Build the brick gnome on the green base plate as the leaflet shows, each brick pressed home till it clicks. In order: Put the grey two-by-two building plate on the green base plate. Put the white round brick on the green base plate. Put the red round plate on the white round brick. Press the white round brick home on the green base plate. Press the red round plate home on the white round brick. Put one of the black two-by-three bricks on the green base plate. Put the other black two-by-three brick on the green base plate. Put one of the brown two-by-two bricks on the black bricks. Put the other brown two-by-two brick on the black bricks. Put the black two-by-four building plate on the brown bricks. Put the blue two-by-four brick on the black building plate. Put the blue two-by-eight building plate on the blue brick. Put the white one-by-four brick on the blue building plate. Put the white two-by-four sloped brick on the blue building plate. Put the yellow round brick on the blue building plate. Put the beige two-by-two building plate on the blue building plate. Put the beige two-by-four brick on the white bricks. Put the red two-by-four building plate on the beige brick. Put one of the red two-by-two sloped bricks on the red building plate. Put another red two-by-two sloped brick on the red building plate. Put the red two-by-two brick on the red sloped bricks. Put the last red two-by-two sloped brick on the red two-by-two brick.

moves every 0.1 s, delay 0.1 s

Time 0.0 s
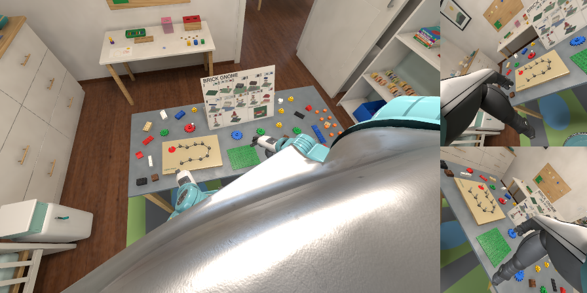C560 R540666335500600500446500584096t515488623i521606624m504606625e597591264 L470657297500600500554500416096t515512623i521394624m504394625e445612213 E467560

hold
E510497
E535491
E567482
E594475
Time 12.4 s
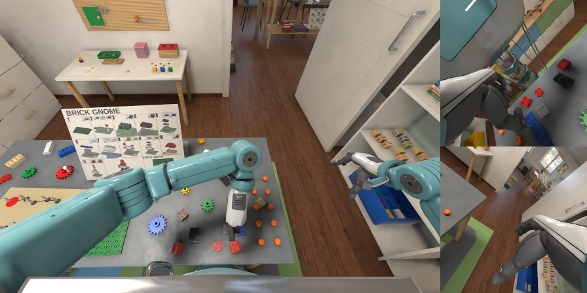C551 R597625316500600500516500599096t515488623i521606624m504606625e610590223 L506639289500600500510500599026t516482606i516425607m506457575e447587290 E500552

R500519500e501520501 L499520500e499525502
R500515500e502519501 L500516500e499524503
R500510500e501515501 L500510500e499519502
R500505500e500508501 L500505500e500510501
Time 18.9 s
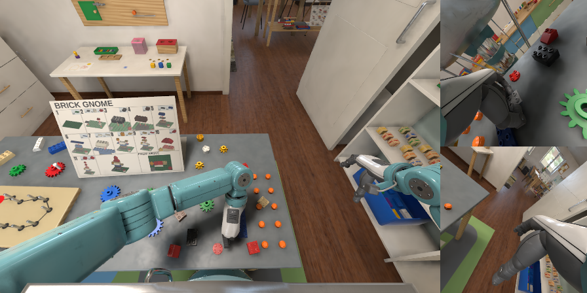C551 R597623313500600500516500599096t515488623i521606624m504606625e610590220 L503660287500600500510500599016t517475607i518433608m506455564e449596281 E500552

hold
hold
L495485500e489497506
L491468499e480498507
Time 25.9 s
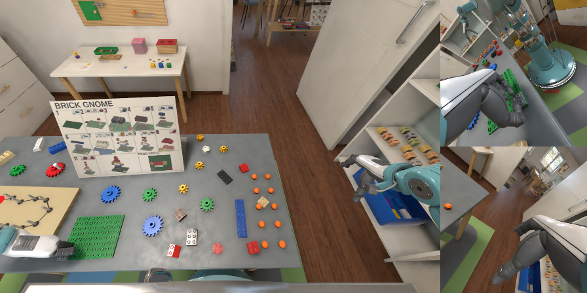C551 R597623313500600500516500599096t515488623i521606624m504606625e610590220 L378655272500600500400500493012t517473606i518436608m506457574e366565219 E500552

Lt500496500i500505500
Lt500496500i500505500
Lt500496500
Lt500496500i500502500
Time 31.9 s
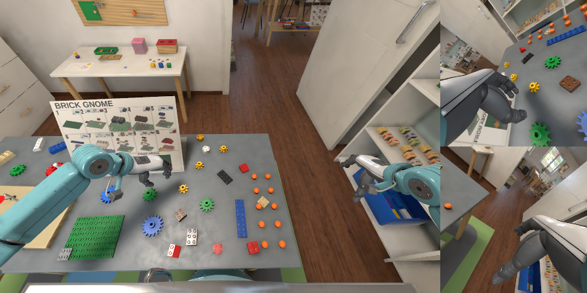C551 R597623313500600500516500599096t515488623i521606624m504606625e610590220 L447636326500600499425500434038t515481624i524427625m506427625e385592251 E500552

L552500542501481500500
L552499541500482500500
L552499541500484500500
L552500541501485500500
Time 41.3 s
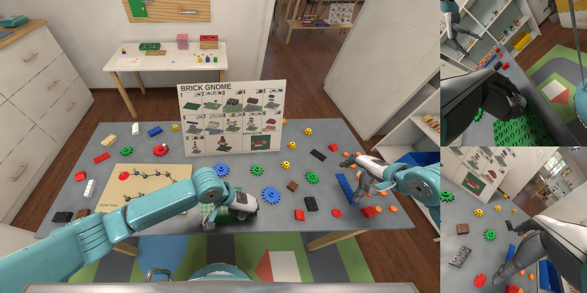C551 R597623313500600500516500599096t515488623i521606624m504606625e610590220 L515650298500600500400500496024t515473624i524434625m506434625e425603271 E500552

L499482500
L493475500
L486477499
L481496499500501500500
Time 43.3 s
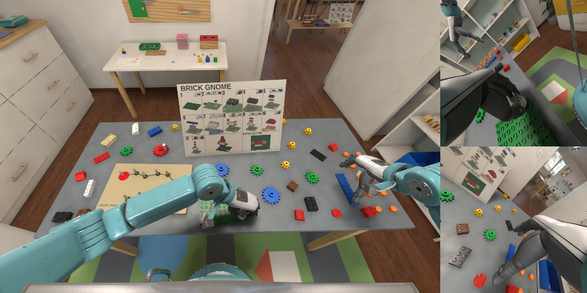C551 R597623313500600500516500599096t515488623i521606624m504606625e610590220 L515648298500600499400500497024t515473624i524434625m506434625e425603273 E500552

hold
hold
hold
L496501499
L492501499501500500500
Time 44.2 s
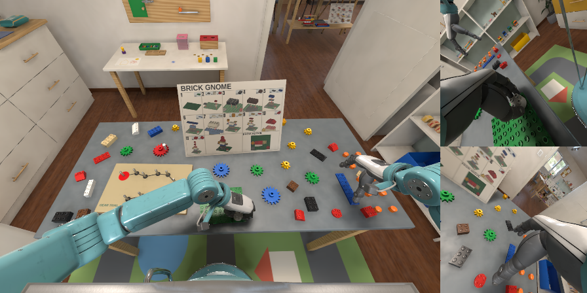C551 R597623313500600500516500599096t515488623i521606624m504606625e610590220 L511651297500600500400500498024t515473624i524434625m506434625e422603271 E500552

L500504500
L501503500
L501502501
L501501501
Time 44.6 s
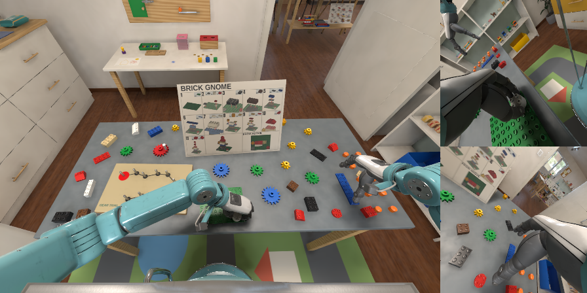C551 R597623313500600500516500599096t515488623i521606624m504606625e610590220 L511652297500600500400500498024t515473624i524434625m506434625e421603270 E500552

hold
L500501500
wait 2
L499502500t503474491i498513495m500512495
L498505500t504469488i498516494m500515494
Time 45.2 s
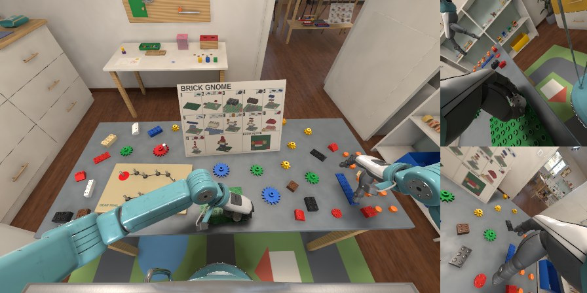C551 R597623313500600500516500599096t515488623i521606624m504606625e610590220 L511652298500600500400500498024t515473624i524434625m506434625e422603271 E500552

L498508499t504468488i498517495
L498510499
L497511499
L497511499
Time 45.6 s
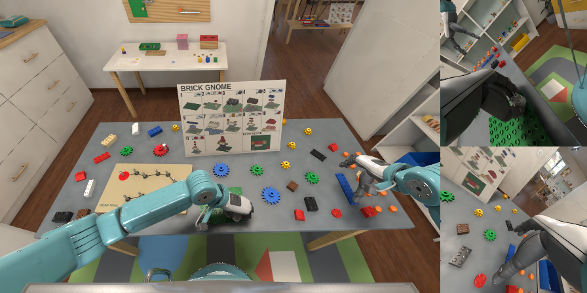C551 R597623313500600500516500599096t515488623i521606624m504606625e610590220 L511653298501600501400501498023t515473624i524435625m507435625e421604270 E500552

L497512499
L496513498i497516495m499516494
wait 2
Rm500499500
Ri498500500m500485500
Ri496500500m500453485
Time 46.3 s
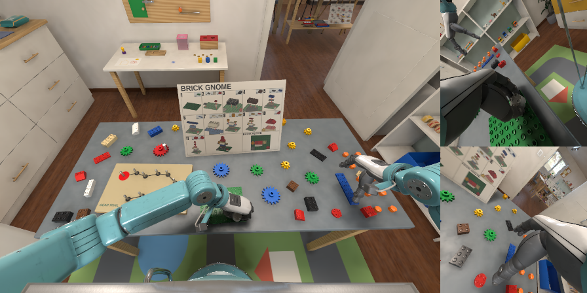C551 R597623313500600500516500599096t515488623i521606624m504606625e610590220 L511654298501600501400501498023t515473624i524435625m506434625e421604270 E500552

Ri495500500m501445465
Rm502460454
Ri498500500m502483465
hold
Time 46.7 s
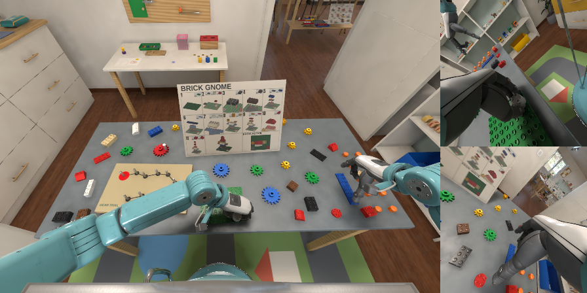C551 R597623313500600500516500599074t515488623i516605624m505548592e610590220 L511654298501600501400501498023t515473624i524435625m506434625e421604270 E500552

hold
hold
Rt500505501i500495501 L498506499500500500500t502484495i499508498m500508497
Rt500511501i500489501 L500501500t500499500i500501500m500501500
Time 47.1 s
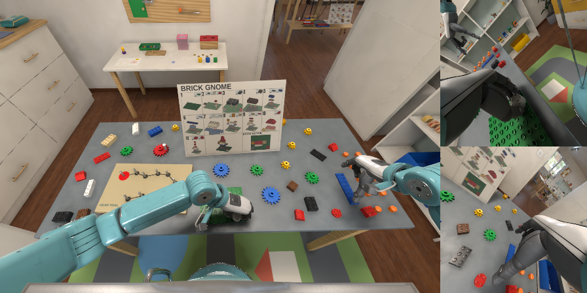C551 R597623313500600500516500599071t515488623i516605624m506543575e610590220 L511653298501600501400501498023t515473624i524435625m506434625e421604270 E500552

Rt500512501i500488501 L500500500t500501500i500499500m500499500
Rt500511499i500487495 L500500500500500500500t500501500i500498500m500499500
Rt500511493i500487487 L500500500t500501500i500498500m500498500
R500502499t500512485i500487483 L500498500t500502500i500498500m500498500
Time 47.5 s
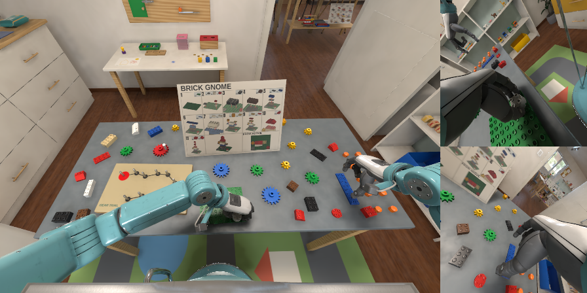C551 R597623313500600500516500599047t515503624i516587622m506543575e610590220 L511653298501600501400501498028t515475624i525432625m506432625e421604270 E500552

R501509496t500511484i500491488 L500489500t500505500i499495500m500494500
R502519491500499500500t500504491i500497495 L497479501500499500500m500495500
R503532485500498500500t500505495i500498499 L483472503500496500500m500497500
R504542481500497500500i500498499m500500499 L466471505500492500500
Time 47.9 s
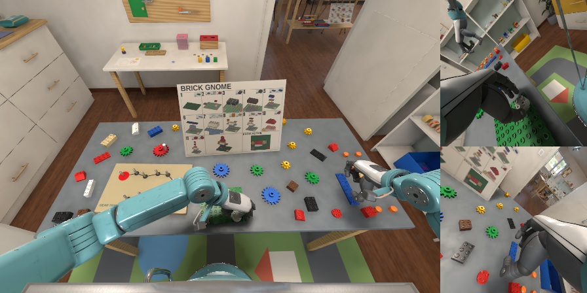C551 R597629311500600500515500599030t516515608i516576608m506543575e609591217 L509647298501600501400502497037t515479624i524427625m506427625e420603271 E500552

R503546478500497500500t500501499i500499500 L452477507500486500500
R503544479500497500500t500501500 L444485508499481500500
R503535483 L440489509499476500500
R503524489500499500500 L440491509500474500500
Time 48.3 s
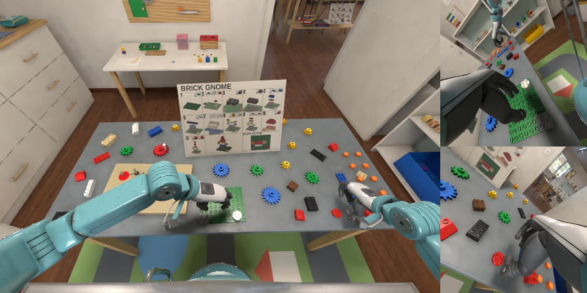C551 R599647302500600500511500599027t516518607i516575608m506543574e604592207 L489638301501600501403502475038t515480624i524427625m506427625e403599266 E500552

R501513494m500500501 L440491509500472500500
L440491509500470501500
L439491509499469501500
L439491509499468500500
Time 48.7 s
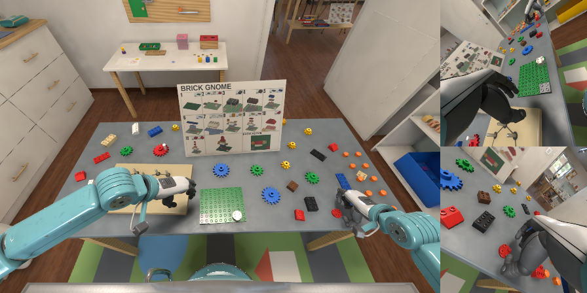C551 R599652300500600500510500599026t516518607i516575608m506543575e602592204 L463634305501600501422502437038t515480624i524427625m506427625e385592252 E500552

L440491509500468500500
L440491508500469501500
L440491509500469501500
L440491509500470501500
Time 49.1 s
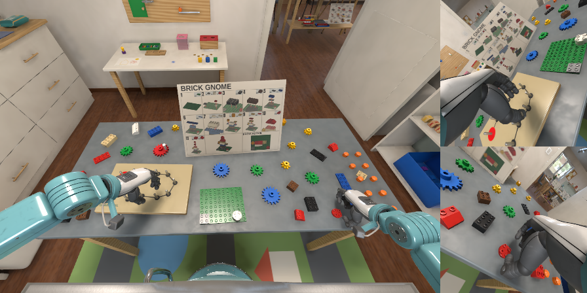C551 R599652300500600500510500599026t516518607i516575608m506543575e602592204 L438630309500600501459501409038t515480624i524427625m506427625e373581240 E500552

L440491509499472500500
L440491509499475500500
L443492508500478501500e488470490
L448493507500482501500
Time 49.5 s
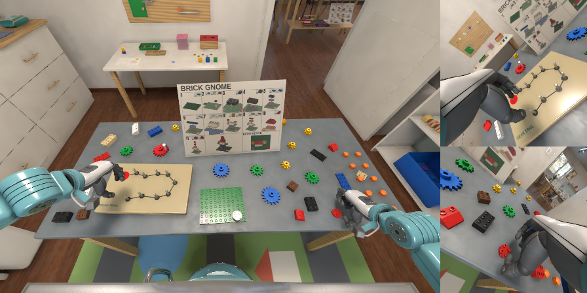C551 R599652300500600500510500599026t516518607i516575608m506543575e602592204 L412626314500600501497501400038t515480624i524427625m506427625e365567234 E500552

L459494506500488501500
L472495505500492501500
L485498502
hold
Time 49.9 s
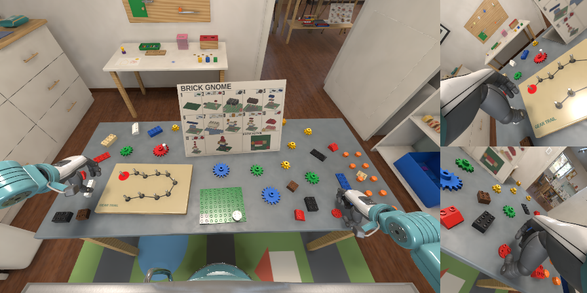C551 R599652300500600500510500599026t516518607i516575608m506543575e602592204 L397623316500600501513501401038t515480624i524427625m506427625e362558231 E500552

L500500500500500500500
hold
R500502500 L500500500
R501510500500501500500
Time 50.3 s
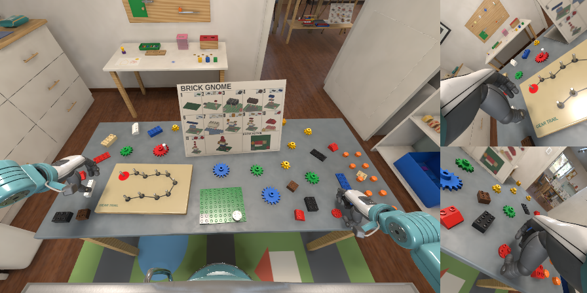C551 R599652300500600500510500599026t516518607i516575608m506543575e602592204 L397623316500600501513501401038t515480624i524427625m506427625e362558231 E500552

R501518499
R501521500501501500500
R500520500
R500512500
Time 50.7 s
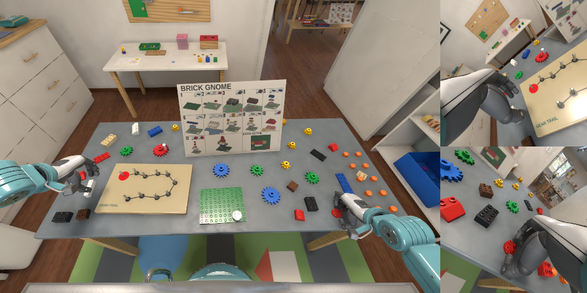C551 R599659300500600500512500599026t516518607i516575608m506543575e600594205 L397623316500600501513501401038t515480624i524427625m506427625e362558231 E500552

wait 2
Rt501503500i500497500
Rt501505500i500495500
Ri501495500
Ri501495500
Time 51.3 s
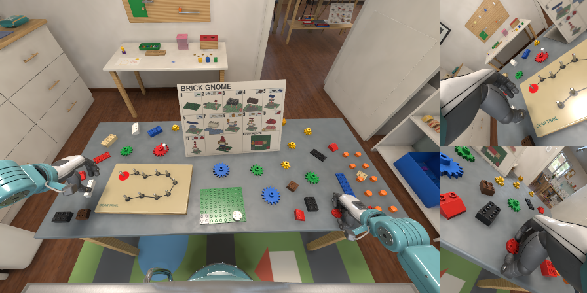C551 R599661300500600501512499599022t516521607i517573607m506543575e599595205 L397623316500600501513501401038t515480624i524427625m506427625e362558231 E500552

Ri500495500
Ri500495501
Rt501502500i500500501
Rt500501499i500499499m500500499
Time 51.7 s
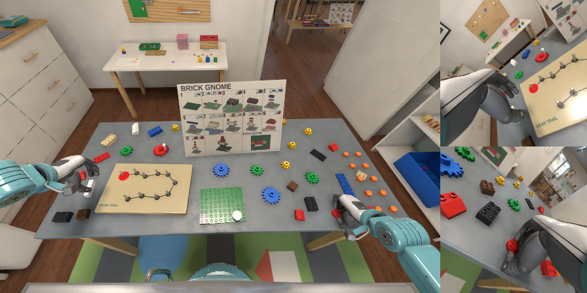C551 R599661300500600501512499599017t517523607i517567608m506543575e599595205 L397623316500600501513501401038t515480624i524427625m506427625e362558231 E500552

Rt500503498i500497498m500500497
Rt500504498i501495498
Rt500504499m500500497
Rt500505499i501494498m500500497
Rm500500497
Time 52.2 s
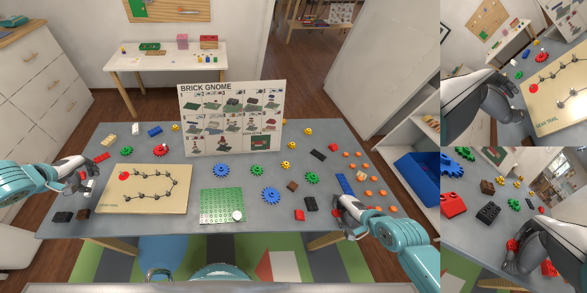C551 R599661300500600501512500599015t517525606i517567607m506543571e599595205 L397623316500600501513501401038t515480624i524427625m506427625e362558231 E500552

Rm500500497
R500501500i501494498m500500497
R500499500
R500491500m500500497
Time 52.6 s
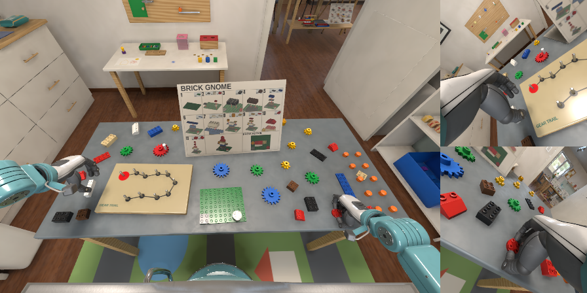C551 R599661300500600500512500599015t517525606i517567607m506543567e599595205 L397623316500600501513501401038t515480624i524427625m506427625e362558231 E500552

R500481500
R499468500
R497458501m500501498
R486455500499499500500
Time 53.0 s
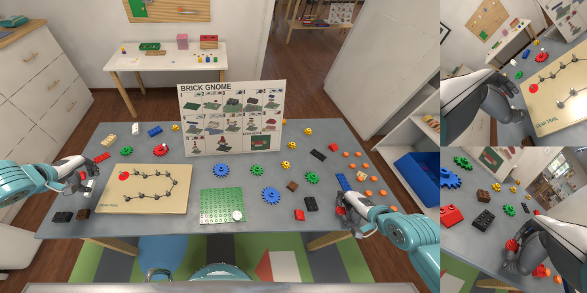C551 R599651300500600501512499599015t517525607i517567607m506543565e601593204 L397623316500600501513501401038t515480624i524427625m506427625e362558231 E500552

R473458499499498500500
R460470498500497500500
R451483498500497500500
R446493499500496500500
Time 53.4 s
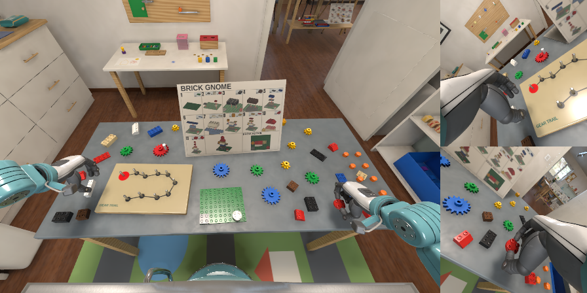C551 R586636299500600500509500600015t517525607i517567607m506544563e602592204 L397623316500600501513501401038t515480624i524427625m506427625e362558231 E500552

R444498499500496500500
R444500498500496501500
R444500498500496501500
R444501498500496500500
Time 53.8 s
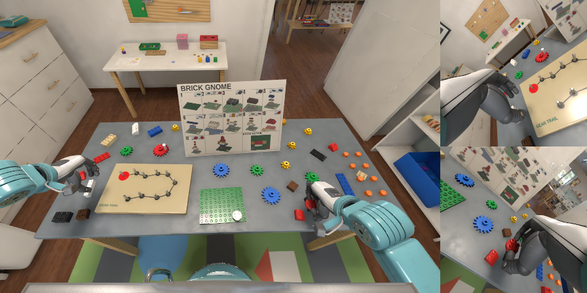C551 R563634299500600500503500600015t517525607i517567607m506544563e593601209 L397623316500600501513501401038t515480624i524427625m506427625e362558231 E500552

R444500499500496500500
R444500498499497501500
R444502498499497501500
R445507498500497500500e465511511
